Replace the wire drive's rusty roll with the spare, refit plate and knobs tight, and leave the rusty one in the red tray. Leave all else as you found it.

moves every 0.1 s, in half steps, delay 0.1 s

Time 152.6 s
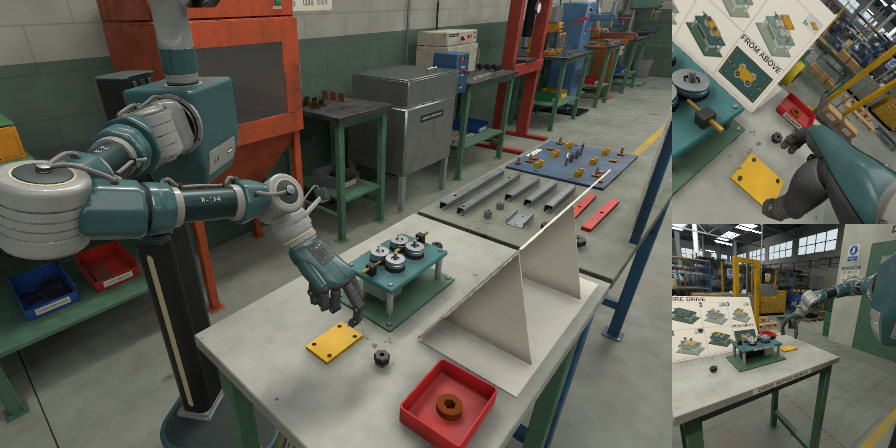C528 R495624395500600501577500436075t515502625i523592626m506592625r490540566l479539559e410553361

R496540502498514501500
R496532502
R497520503
R499508503500500500500
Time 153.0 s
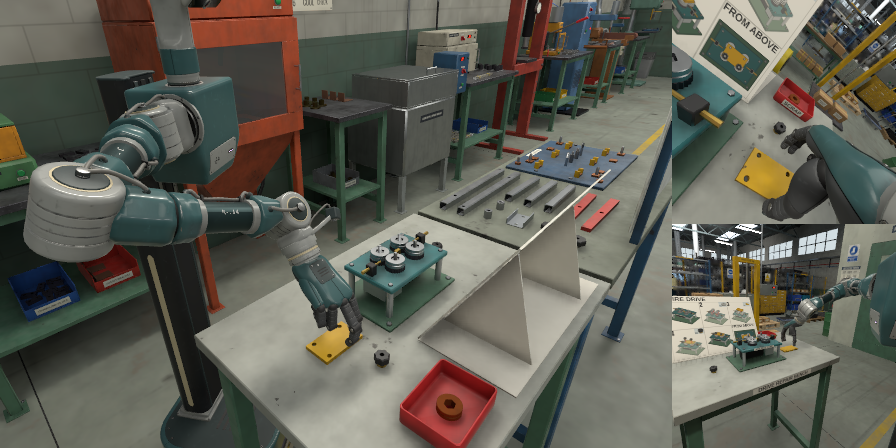C528 R495632395500600500571500429075t515502625i523592626m506592625r490540566l479539559e418555362

R499502503
hold
hold
hold
R497516503
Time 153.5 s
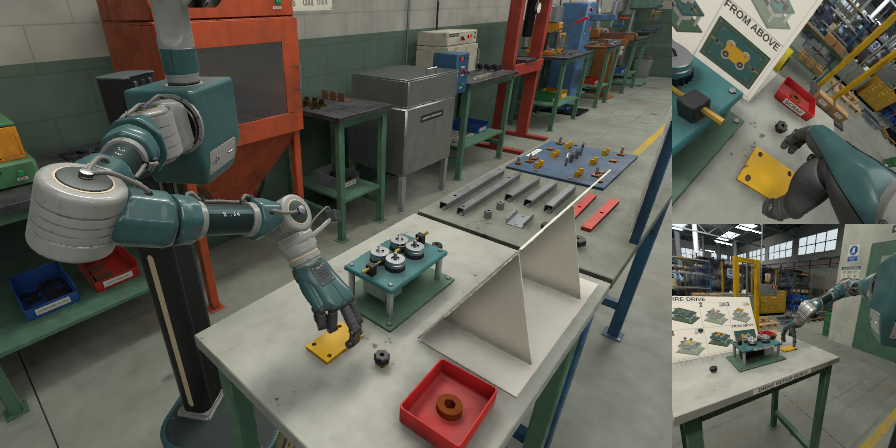C528 R495633395500600500570500429075t515502625i523592626m506592625r490540566l479539559e418555362

R497532503
R497538503
R499532503
R499518503
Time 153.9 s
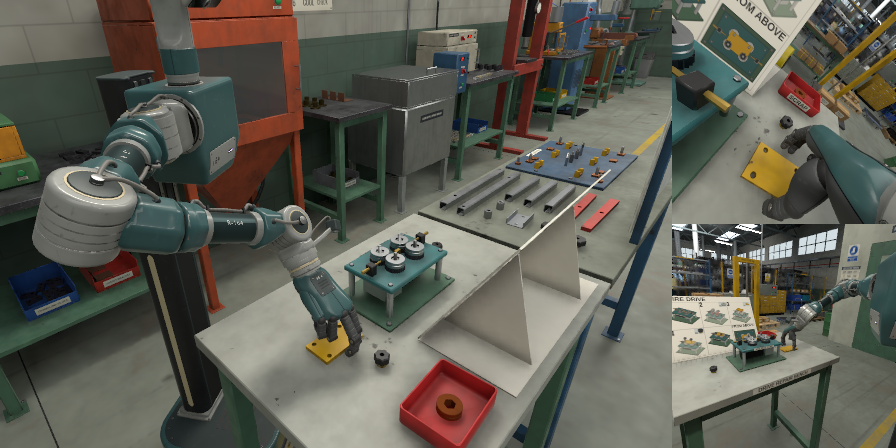C528 R495639395500600500570500429075t515502625i523592626m506592625r490540566l479539559e420557362

hold
R496504502501500502500
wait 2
R497504503501498502500t500501500i500499500m500497501
Rt500504500i500497500m500495501
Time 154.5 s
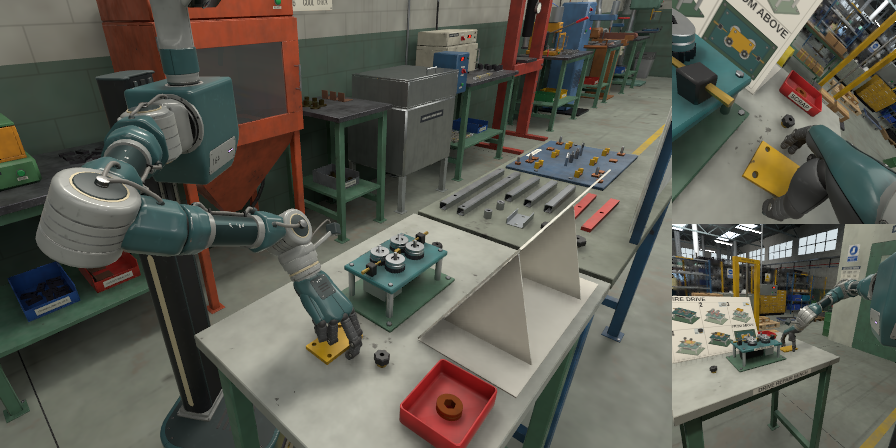C528 R495640395500600499571499429075t515502625i523592626m506591625r490540566l479539559e421557362

hold
R497506503t500504500i500497500m501495501
Rt500503500i500496500m501495500
Rt500503500
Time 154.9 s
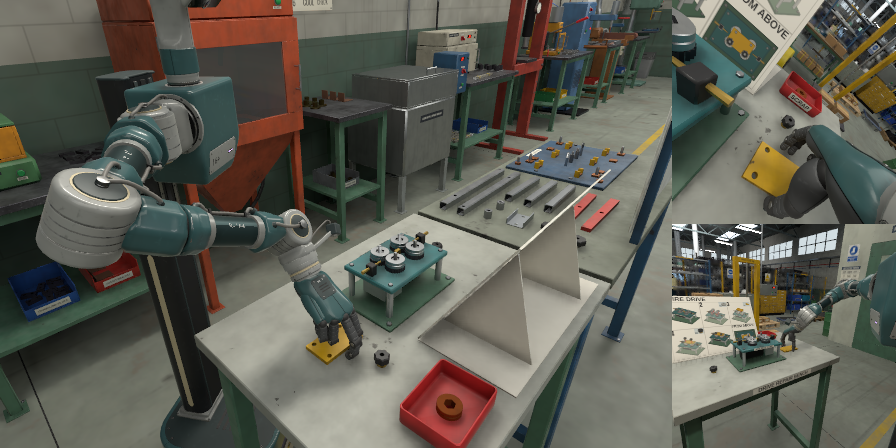C528 R496640395501600499571499430069t515506625i523589626m506590625r490540566l479539559e421557362

Rt500503500i500496500m500495500
Rt500503500m500495501
Rt500504500
Ri500496500m500495501
Rt500504500i500496500m500495500
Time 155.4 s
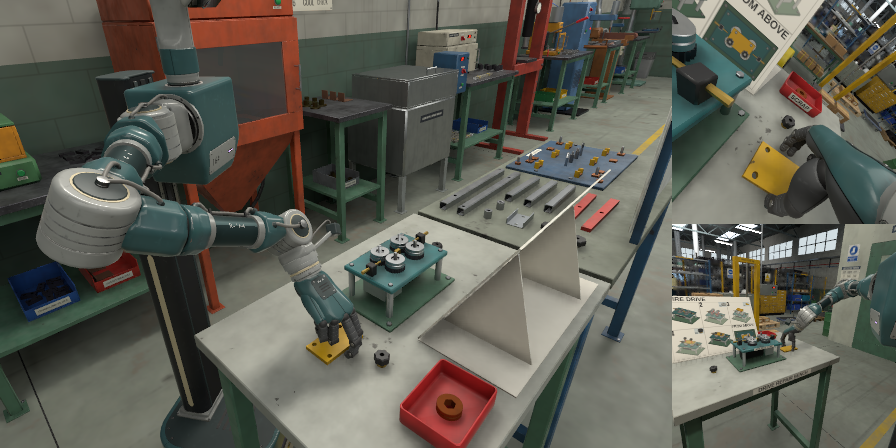C528 R496640395501600499571499430063t515509625i523586626m506587625r490540566l479539559e421557362

Rt500504500i500496500
Ri500495500m500495500
Rt500504500m500495500
Rt500499500m500495500
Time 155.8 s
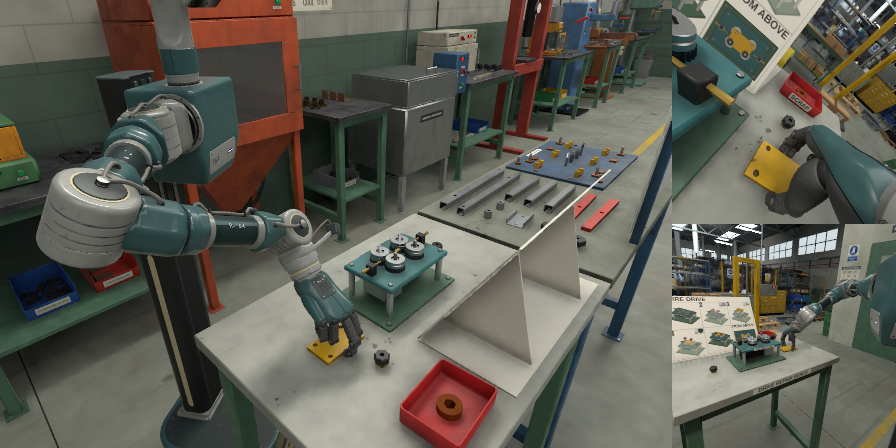C528 R496640395501600499571499430057t515511625i523583625m506583625r490540566l479539559e421557362

Ri500495500m500500501
Rm500501500
hold
Ri500495500
hold
R495508502
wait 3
R499500503500500500500
hold
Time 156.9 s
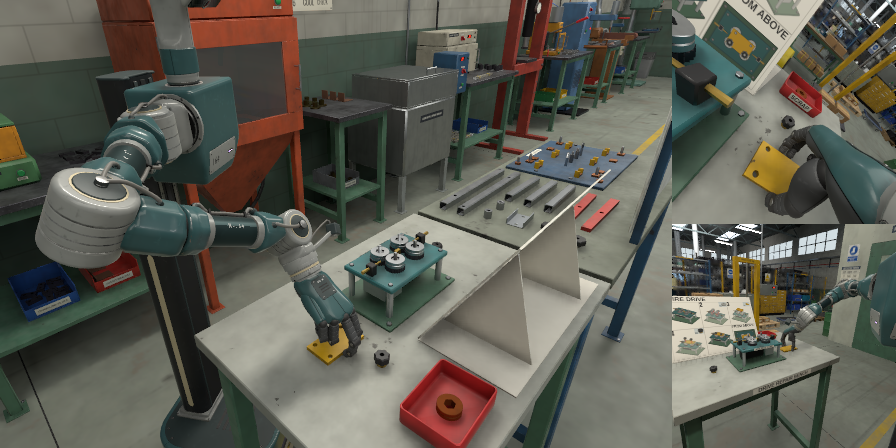C528 R496640395501600499571499430058t515510625i524582626m506582625r490540566l479539559e421558362

Rt500502500i500500499m500499500
Rt501506500i500500499m500498500r500500498l500500499
R499498503500500500500r500500497l500500497
Ri500498500
Rt500504500i500497501m500498500r500500497
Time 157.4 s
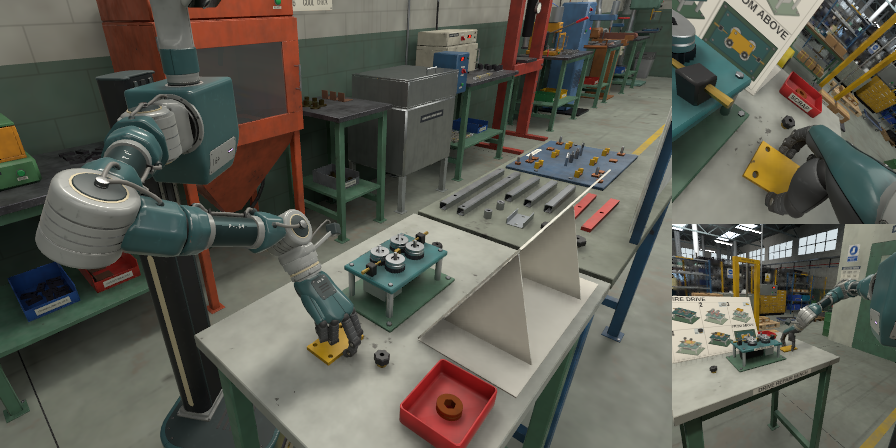C528 R496640395501600499571499430056t515511625i524581625m506582625r490540564l479540558e421558362

hold
Rr500501498l500501499
R497502503t500502500i500499500m500499500r500501500l500500499
R494506505501500502500t500501500i500500499m500501500r500500501l500500501
R494508505502500504500t500499500i500501499l500499501
Rt500498500i500502500m500502500
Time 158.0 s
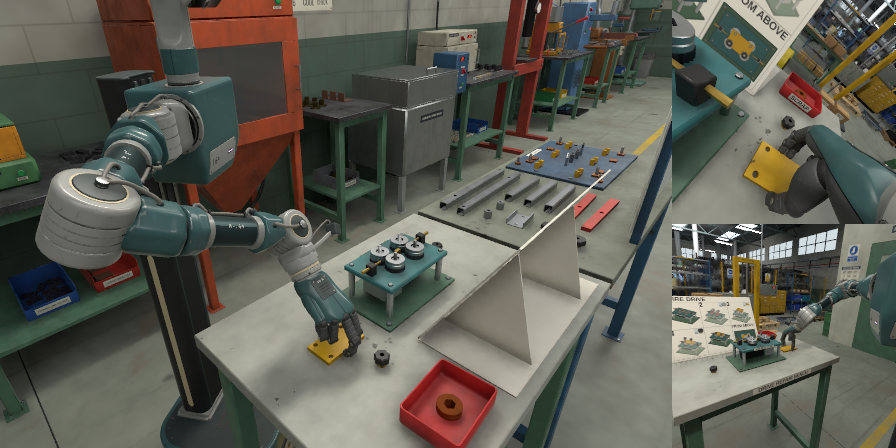C528 R496640395501600499571498430056t515511625i524581626m506582625r490541562l478540556e421558362

Rt500497500i500502500m500502500
Rt500496500i500503500m500503500
Rt500490500i500511500m500510501r500500501l501500501
Rt500489500i500512500m500511501r500500502l501500502
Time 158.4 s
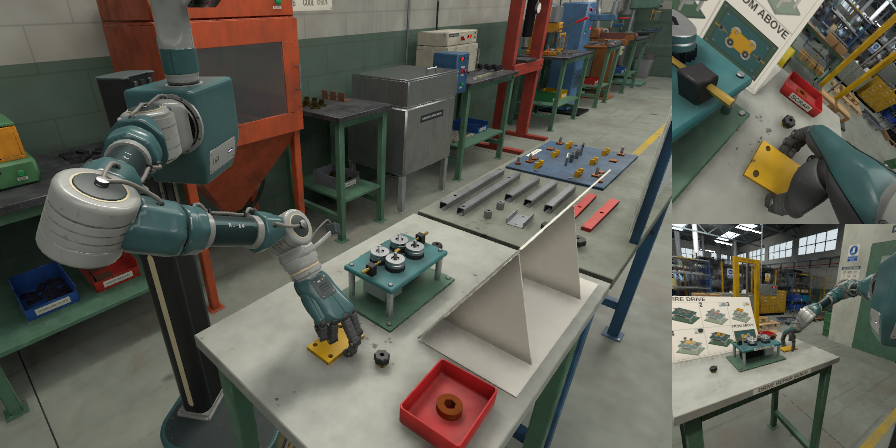C528 R496640395501600499571499430059t515509625i524583625m506583625r490540563l478539557e421558362

Ri500513500m500512501r500500502
Rt500499500m500510501r500500502l500500502
R496506500t500502500i500499500m500510501
Rt500503500i500496500m500509501r500500501
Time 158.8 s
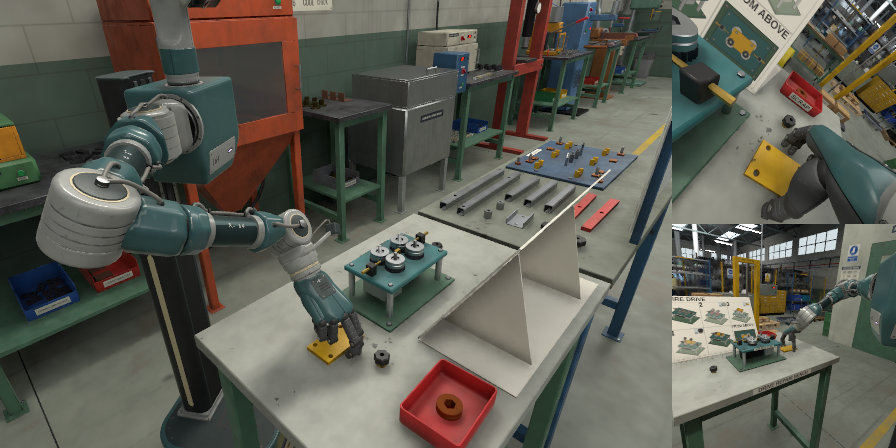C528 R495640395501600499571499430080t515499625i524596625m506590624r490540565l479539559e421558362

R498500501
R498490501
R498480501
R497472503m500497500
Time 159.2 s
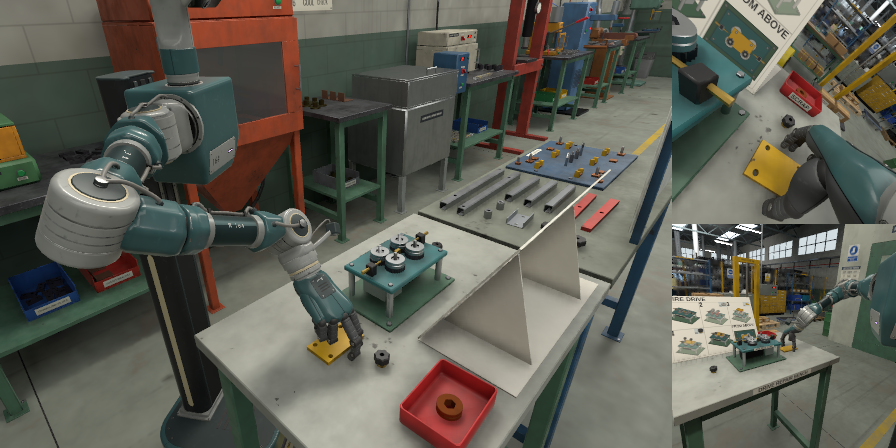C528 R495640395500600499571499430079t515502625i524592625m506598625r490540566l478539559e420558362

R498470505m500494500
R499472503m500494500
R499478503
hold
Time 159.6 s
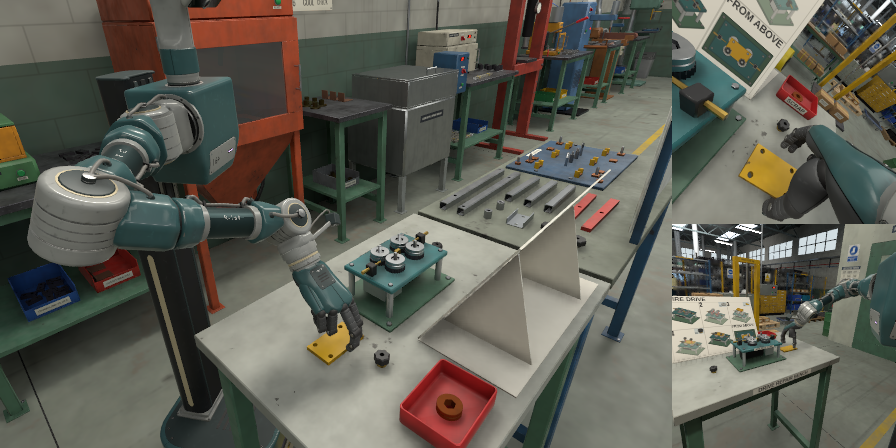C528 R495634395500600500571500430077t515502625i524592625m506594625r490540566l478539559e418556362

Rm500499500
hold
hold
R500516500
R502532499
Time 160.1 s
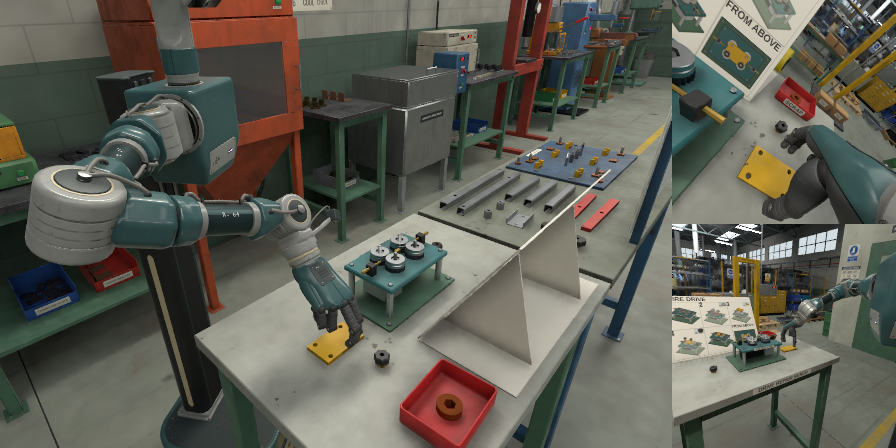C528 R495633395500600500571500430076t515502625i524592625m506592625r490540566l478539559e418556362

R503540501
R501534502500498500500
R499520503
hold
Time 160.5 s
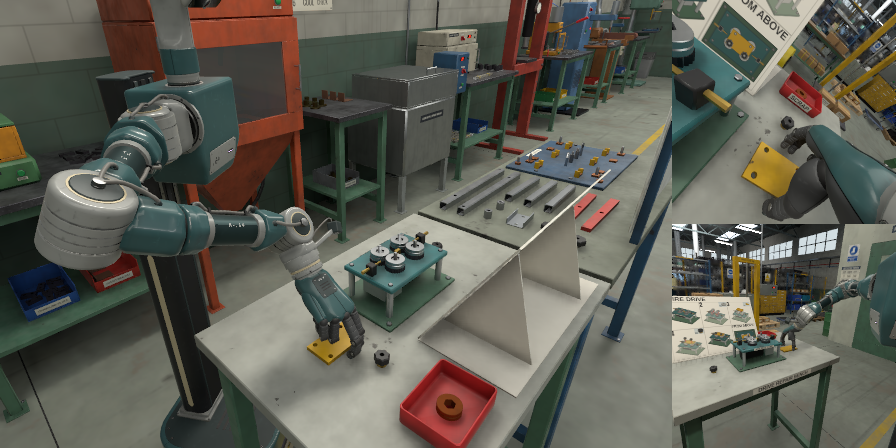C528 R496640395500600500571500430076t515502625i524592625m506592625r490540566l478539559e420558362

R495506504
hold
Rt500501500i500496501m500497501
Rt500503500i500494501m500495501
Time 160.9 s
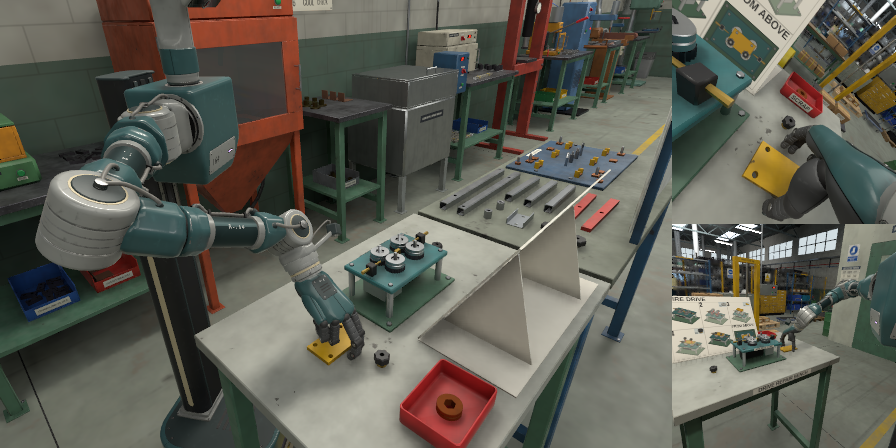C528 R496640395500600499572499430075t515502625i524592625m506592625r490540566l478539559e420558362

Rt500503500i500494500
Rt500503500i500496500m500495501
R495506504t500503500i500496500m500495500
Rt500503500i500495500
Rt500503500m501500500
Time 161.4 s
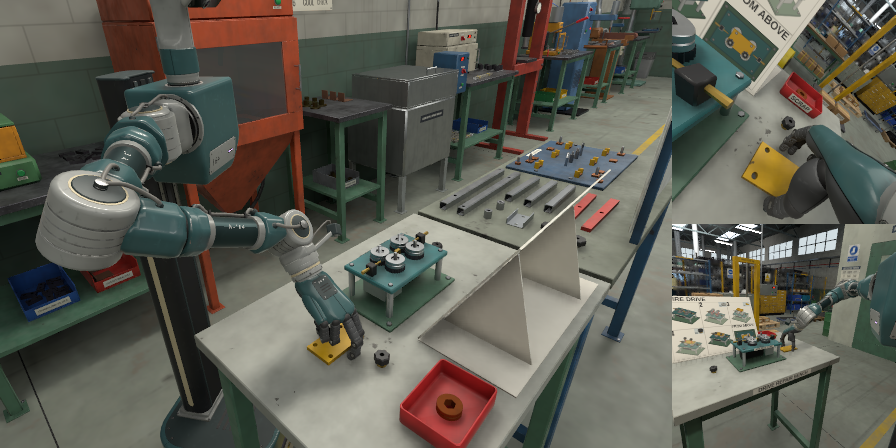C528 R496640395501600499572499430068t515505625i524586626m506590625r490540566l478539559e420558362

Rt500503500
Rt500503500i500495500
Rt500504500
hold
Rt500504500i499495500
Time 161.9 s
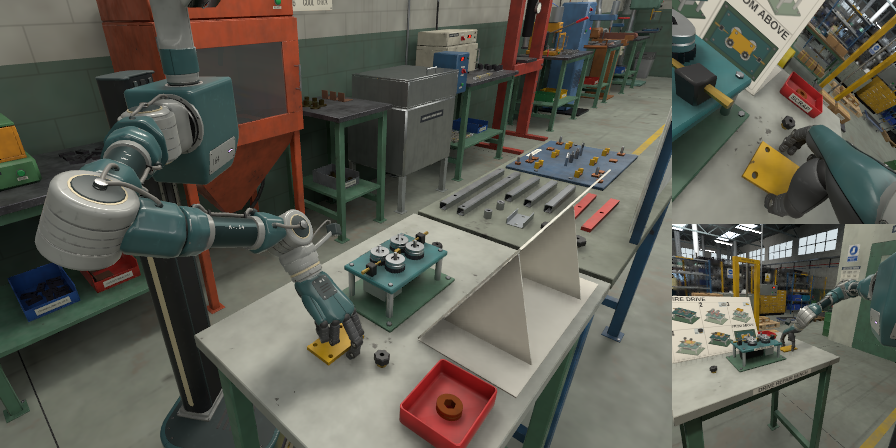C528 R496640395501600499572499430063t515509625i524585625m506589625r490540566l478539559e420558362

Rt500504500
hold
Rt500504500i500499500
hold
Rt500504500
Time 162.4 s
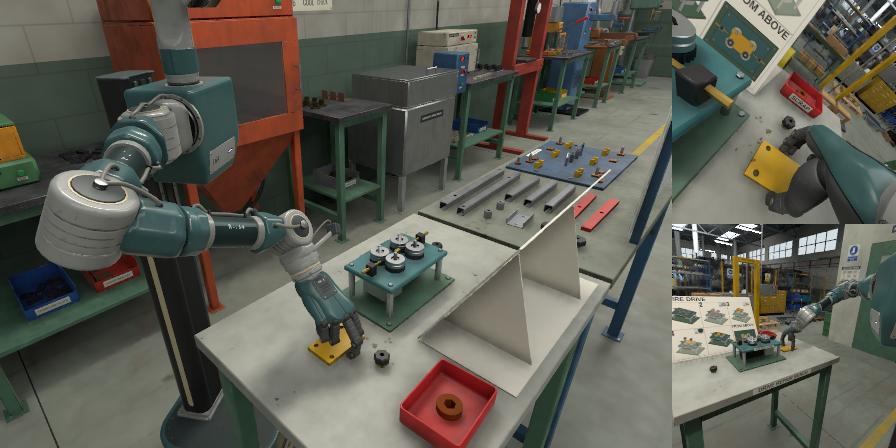C528 R496640395501600499572499430061t515512625i524584625m507590625r490540566l478539559e420558362

R496508502
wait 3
Rt500502499i500498500m500498500
Rt500507499i500496500m500496500r500500498l501500498
Rt501511499i499494500m500494500r500500497
R495508504l501500497
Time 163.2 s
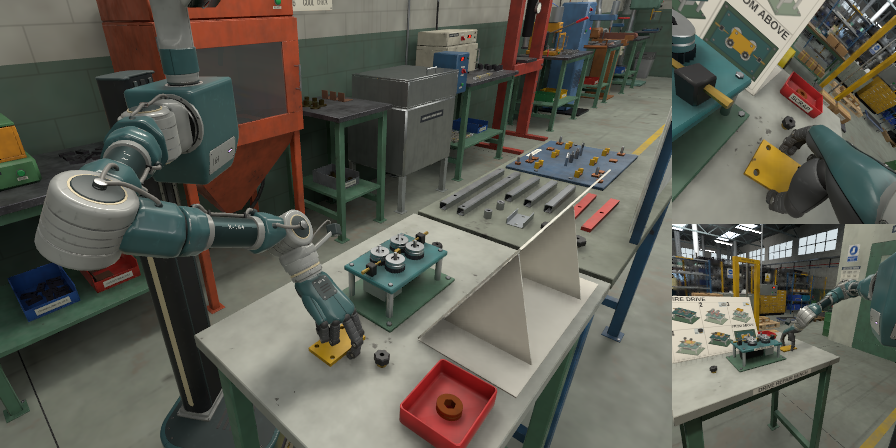C528 R496640395501600499572499430058t515513624i524583625m507588625r490540565l479539559e420558362

Rt501511499i499492500m500495500r500500497
Rt501511499r500500497l501500497
hold
R495506502r500500497l500500498
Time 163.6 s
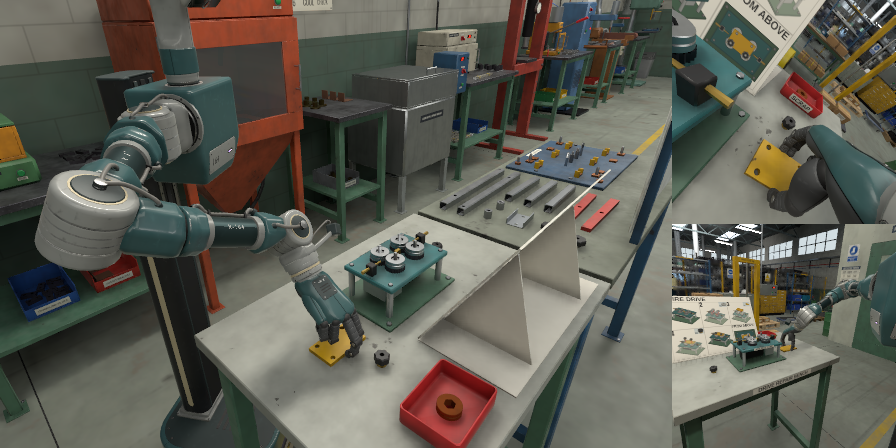C528 R496640395501600499572499430054t515515624i524584625m507585625r490540561l479539555e420558362

R495494502i500491500l500500498
R496478502
R499448503i499490499m499497500r500501498l500501498e482480495
R500422504e476476496
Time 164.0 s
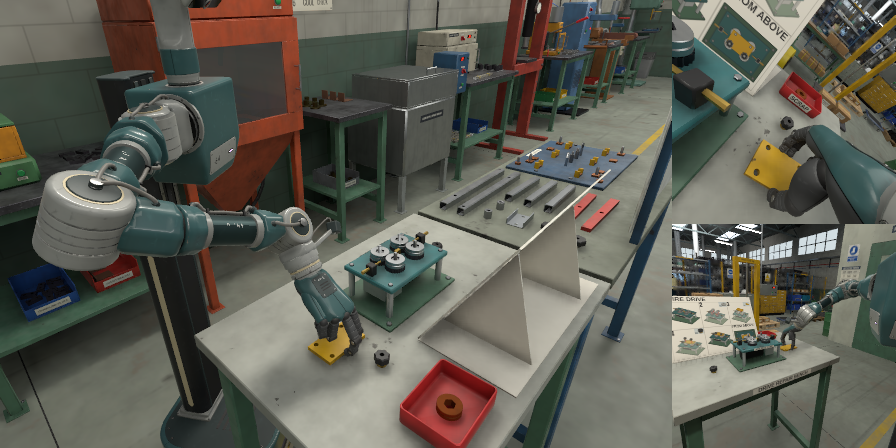C528 R496638395500600500572500430054t515515624i524583626m507585625r490540559l479539553e419558362

R501394508e471470498
R508380514500502500500t500508499i500494500m500494500r499501499l500501499
R529384540t500507499i500496500m500493499l500501499
R538416551t499499501i501498501m501497500r500499509l500499508
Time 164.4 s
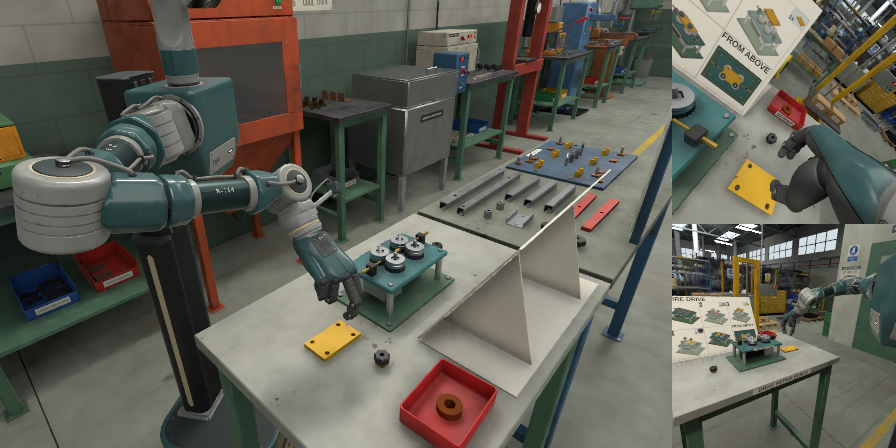C528 R497616396500600500571500429035t516527623i523573625m506579625r490541557l478541552e415552361

R528460538t499498502i501497501m500496501
Rt499499501i500497500m500497501
Rt500502500i500495500m500496500
R496498502t500504500i500495500m500495500
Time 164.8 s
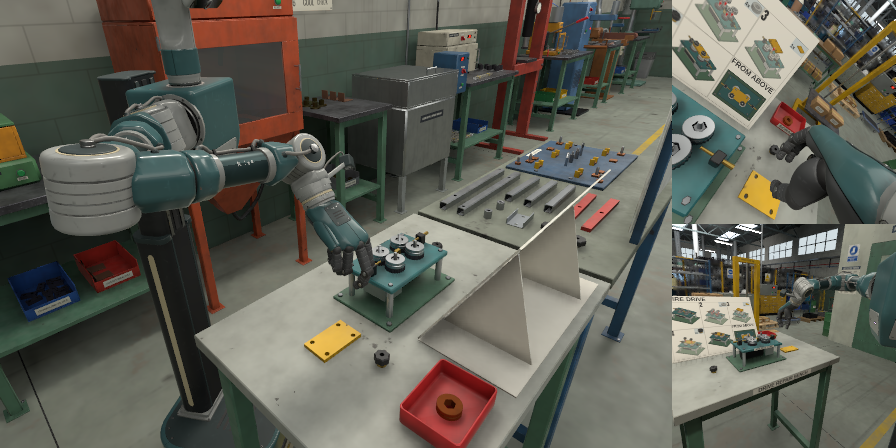C528 R502608403500600500571500429030t515527624i524569625m506574625r490540566l478539559e424548363

Ri500496500m500495500
Rt500503500i500495500m500495500
Rt500504500i500495500m500495500
Ri500495500m500495500
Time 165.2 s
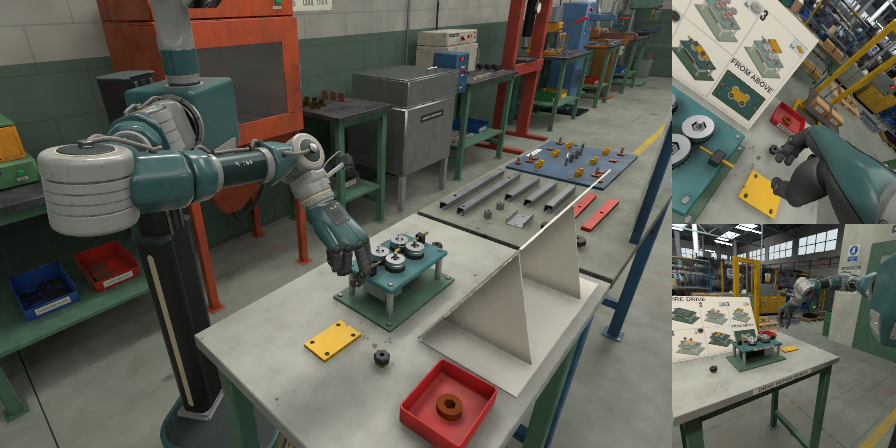C528 R502608403500600500571500429021t515530624i524563625m506569625r490540566l478539560e424548363

Rt500504500i500495500m500495500
Rt500504500i500495500m500495500
Rt500504500i500495500m500495500
Rt500504500i500494500m500495500
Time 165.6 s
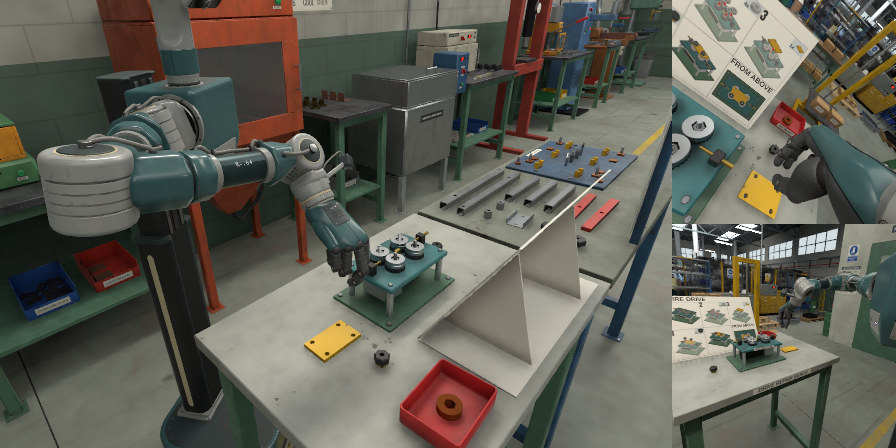C528 R502608403500600500571500429010t515535624i524557626m506562625r490540566l478539560e424548363

Rt500504500i500494500m500495500
Rt500504500m500495500
R496506500t500495500i500508500m500502500
R489524494t500488500i500515500m500509500
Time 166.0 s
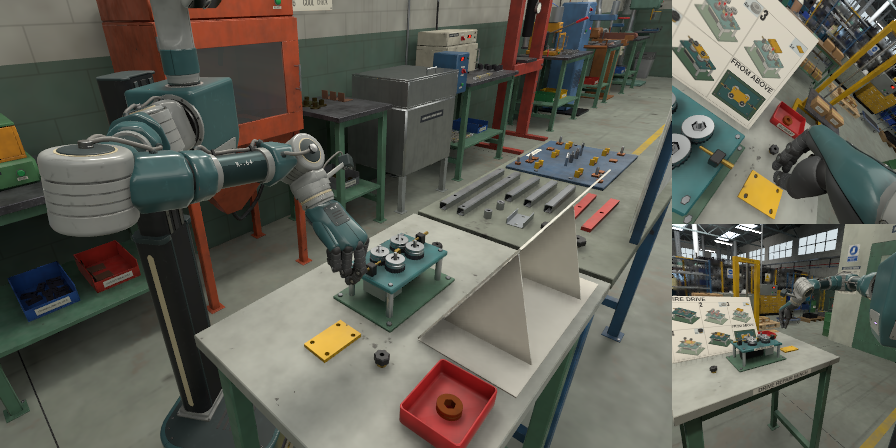C528 R502608403500600500571500429000t515539624i524551626m506556625r490540566l478539560e424548363

R479546488500502500500t500483500i501521501m500515500
R471568480t500482500i500519500m500517500
R468580477500502500500t500482500i499518499m500518500
R471576480500502500500t500482500i499517499m500518500
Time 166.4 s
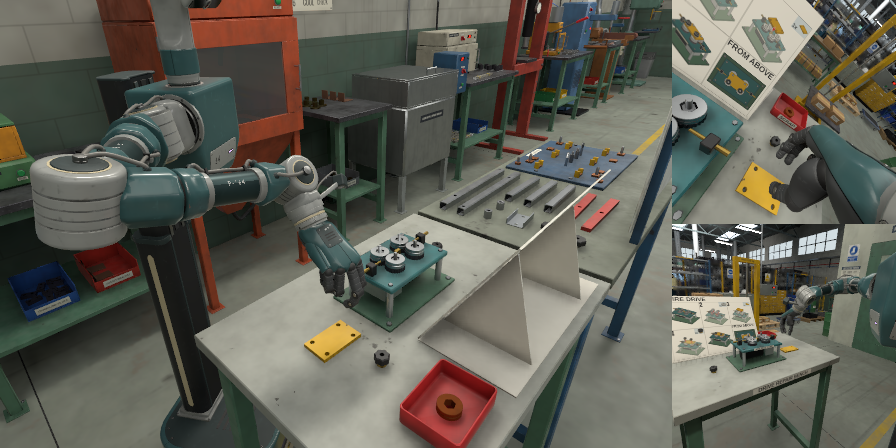C528 R498619399500600500570500429038t515521625i524574626m506573625r490540566l478539560e420552362

R476562487t500484500i500515500m500516500
R489544494499502498500i500510500m500510500
R496530500
R499516503
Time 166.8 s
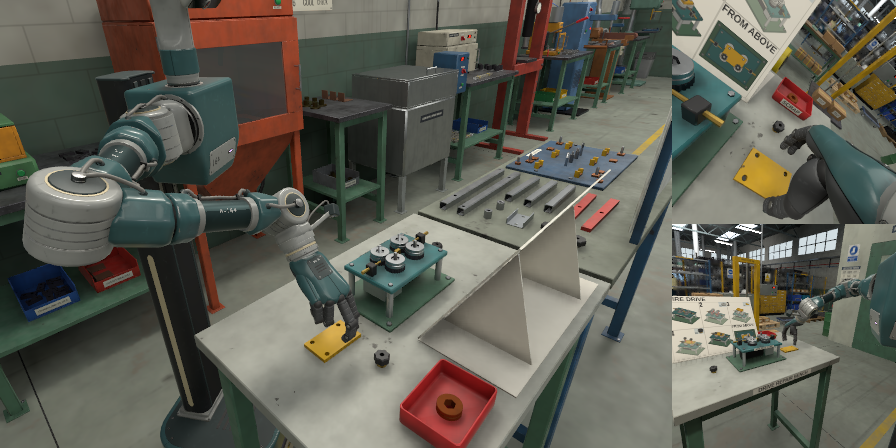C528 R494631396500600500569500428073t515503625i524591626m506591625r490540566l478539560e417556361

R499506503
hold
hold
R500516504e509498500
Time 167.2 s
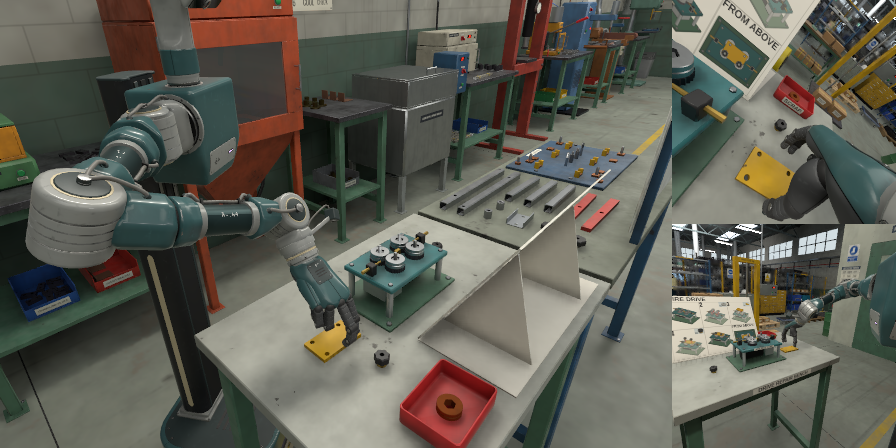C528 R494633396500600500569500428075t515502625i524592626m506592625r490540566l478539560e417557362

R500532504499500498500
R500538504
R497532503497500499500
R497518503
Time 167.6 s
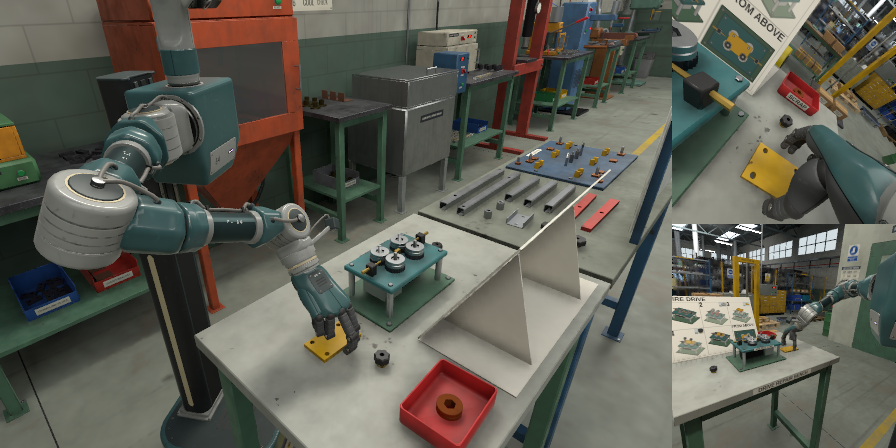C528 R494639396501600500569499428075t515502625i524592626m506592625r490540566l478539560e420558362

hold
hold
R499500503500498500500t500504500i500496500m500495500
hold
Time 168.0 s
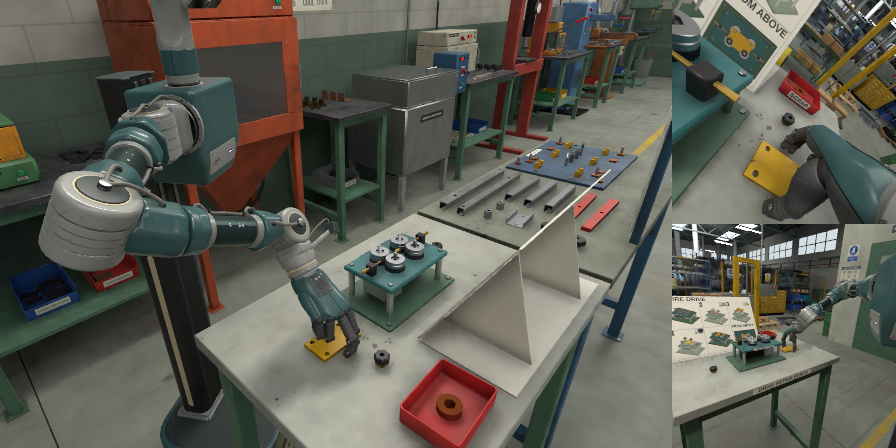C528 R494640397501600498569498428075t515502625i524592626m506592625r490540566l478539560e421559362

Rt500504500i500496500
Rt500504500i500496500m500495500
Rt500504500i500496500m500495500
R498500501t500504500i500496500m500495500
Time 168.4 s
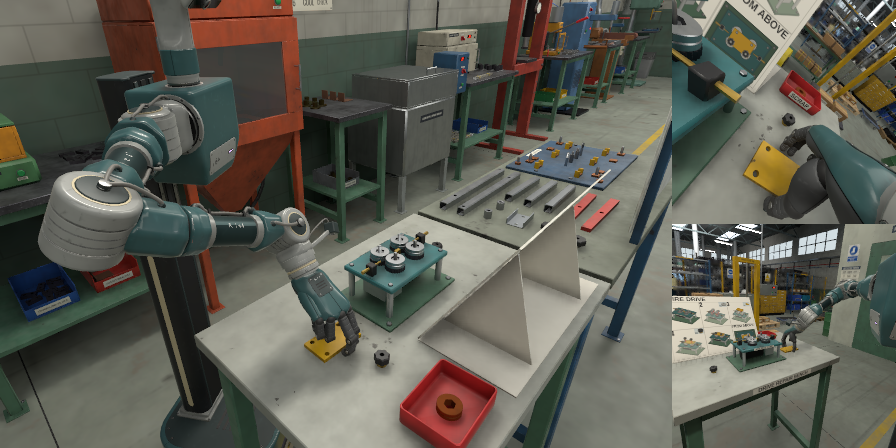C528 R494640397501600498570498429066t515506624i524586626m506586625r490540566l478539560e421558362

Rt500505500i500495500m500495500
Rm500495500
Rt500505500i500495500m500495500
Rt500505500i500495500m500495500
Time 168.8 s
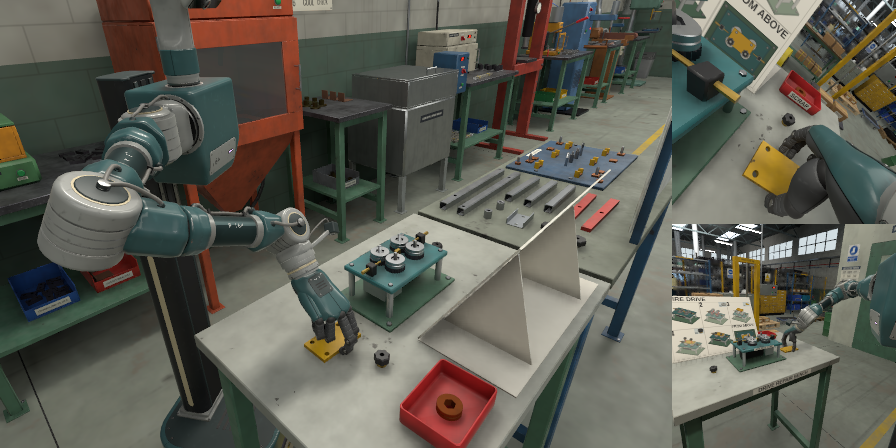C528 R494640397501600499570498429058t515509624i524582626m506581625r490540566l478539560e421558362

Rt499500500i500495500m500501500
Rt500501500i500499500m500499500
Rt500507500i500498500m500497500r500500499l501500499
Rt501514499i500496499m500494499r500500497l501500497
Rt501517498i499494499m500493498
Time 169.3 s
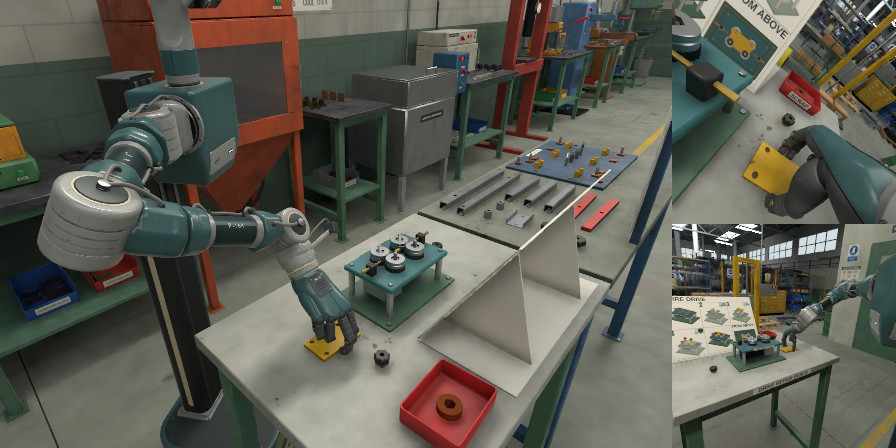C528 R494640396501600498570498429056t515509624i524580626m506580625r490540566l479539560e421558362

Rr500500497
Ri499492499m500492498r500500497l500500498
Rr500500497l500500498
R498498501r500500497l500500498
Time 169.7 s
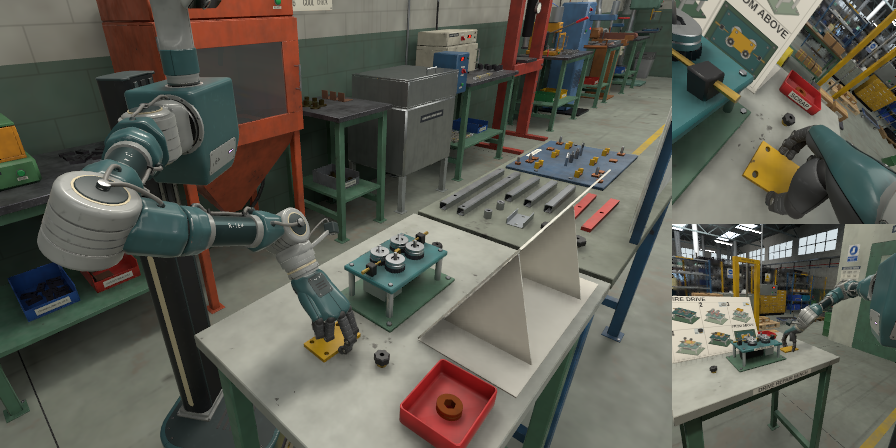C528 R494640397501600499570498429054t515511624i523579625m506579625r490540562l479539556e421558362

R499486503t501516499m500492499r500500497l501501498
R499470503
R499446503r500501498l500501498
R499424503
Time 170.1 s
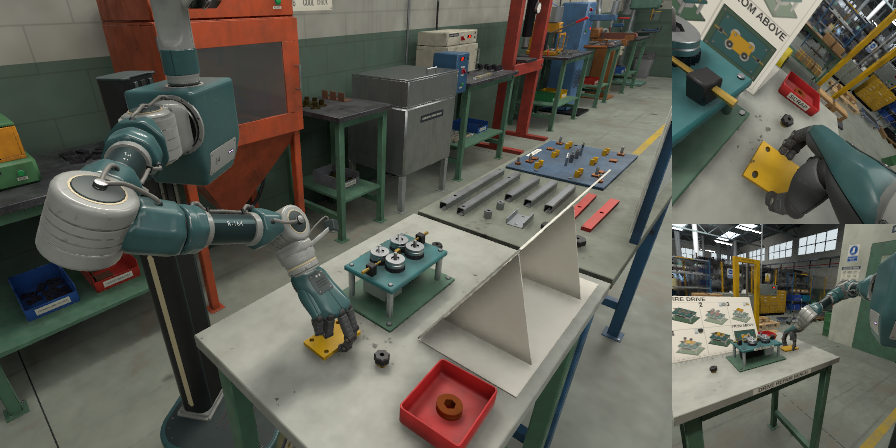C528 R494638396501600499570498429053t515511624i523579625m506579625r491540559l479540554e420558362

R503396507500498500500e471472498
R510380513r499501498l500501498e484466499
R533386538e530460504
R557408567501498502500e584460516
